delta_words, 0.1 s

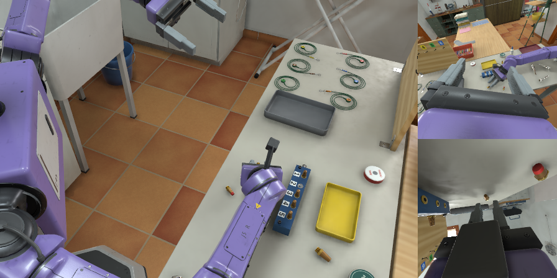R 142 750 623, 9 59 80, -99 0 11, 26. L -2 394 694, 80 32 -51, -60 32 -73, 94. Camera 786, 1 72 69, 100 -1 0

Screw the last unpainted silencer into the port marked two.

R down 2 away 2 tipaway 0 L right 0
